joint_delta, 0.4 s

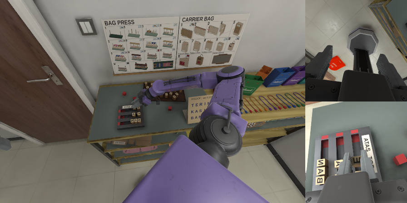R joints 97 84 54 109 -41 -27 -58, 505 -300 89, 48 60 -64, 78 -63 0, 21. L joints 152 41 54 105 98 110 -166, 427 176 406, 0 0 -100, 0 -100 0, 94. Torso joints 775. Head -46 51. Camera 103 -55 686, 44 -45 -78, -72 -69 0

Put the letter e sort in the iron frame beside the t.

R461477503477556530422479
